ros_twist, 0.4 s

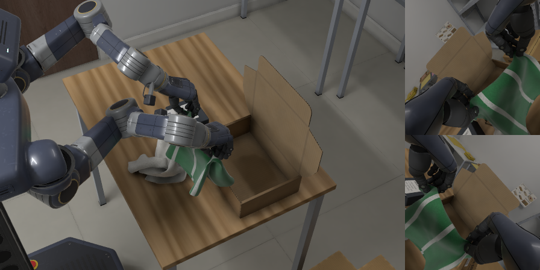R 503 -247 276, 9 0 -100, 94 34 8, 0, tips 18 39 124, 21 54 127, 4 49 125, -12 47 122, -28 49 109. L 502 -83 273, 9 1 -100, -93 35 -8, 1, tips 17 -45 122, 21 -66 124, 3 -55 128, -13 -55 122, -27 -57 109. Base. Camera 40 -1045 1380, 32 59 -75, 88 -47 0

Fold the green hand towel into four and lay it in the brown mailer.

right_twist: {linear: {x: 0.000, y: 0.002, z: 0.001}, angular: {x: 0.00, y: 0.00, z: 0.00}}
right_gripper: {position: 0.001}
right_thumb: {thumb_x: 0.000, thumb_y: 0.000, thumb_z: 0.000}
right_index: {index_x: 0.000, index_y: 0.000, index_z: 0.000}
right_middle: {middle_x: 0.000, middle_y: 0.000, middle_z: 0.000}
right_ring: {ring_x: 0.000, ring_y: 0.000, ring_z: 0.000}
right_little: {little_x: 0.000, little_y: 0.000, little_z: 0.000}
left_twist: {linear: {x: 0.000, y: 0.002, z: 0.000}, angular: {x: 0.00, y: 0.00, z: 0.00}}
left_gripper: {position: 0.000}
left_thumb: {thumb_x: 0.000, thumb_y: 0.000, thumb_z: 0.000}
left_index: {index_x: 0.000, index_y: 0.000, index_z: 0.000}
left_middle: {middle_x: 0.000, middle_y: 0.000, middle_z: 0.000}
left_ring: {ring_x: 0.000, ring_y: 0.000, ring_z: 0.000}
left_little: {little_x: 0.000, little_y: 0.000, little_z: 0.000}
cmd_vel: {linear: {x: 0.000, y: 0.000}, angular: {z: 0.000}}
